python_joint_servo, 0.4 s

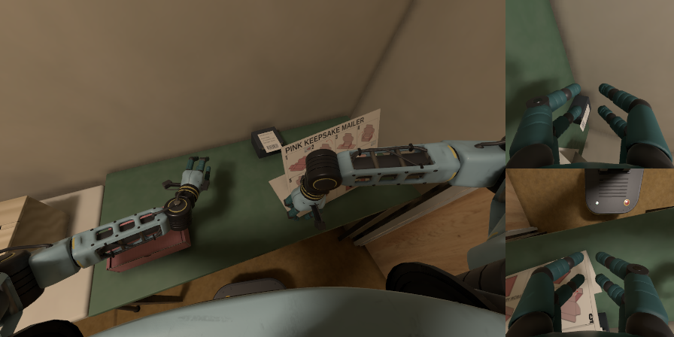R joints 81 60 -108 134 69 -75 -13, 323 -184 161, 0 0 -100, 0 100 0, 15, tips 19 -16 130, 19 16 131, -19 16 131, -19 -16 131. L joints 35 45 -80 108 -35 -52 -84, 540 112 163, 93 -19 -31, 30 -7 95, 24, tips 19 20 131, 19 -20 131, -19 -20 131, -19 20 131. Torso joints 794. Base. Head -8 55. Camera 126 -12 703, 57 -8 -82, -14 -99 0
right.servo_j([1.421, 1.050, -1.878, 2.331, 1.204, -1.313, -0.228])
right.gripper.move(0.015)
right.move_thumb(0.019, -0.016, 0.130)
right.move_index(0.019, 0.016, 0.131)
right.move_middle(-0.019, 0.016, 0.131)
right.move_ring(-0.019, -0.016, 0.131)
left.servo_j([0.615, 0.788, -1.393, 1.891, -0.613, -0.909, -1.473])
left.gripper.move(0.024)
left.move_thumb(0.019, 0.020, 0.131)
left.move_index(0.019, -0.020, 0.131)
left.move_middle(-0.019, -0.020, 0.131)
left.move_ring(-0.019, 0.020, 0.131)
torso.move(0.794)
base.move(0.000, 0.000, 0.000)
head.move(-0.137, 0.960)

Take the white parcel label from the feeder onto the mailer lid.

right.servo_j([1.422, 1.044, -1.877, 2.333, 1.203, -1.317, -0.220])
right.move_thumb(0.019, -0.016, 0.131)
left.servo_j([0.613, 0.794, -1.393, 1.895, -0.617, -0.906, -1.468])
left.gripper.move(0.025)
left.move_thumb(0.019, 0.021, 0.132)
left.move_ring(-0.019, 0.021, 0.131)
base.move(0.022, -0.087, -0.088)
head.move(-0.136, 0.960)
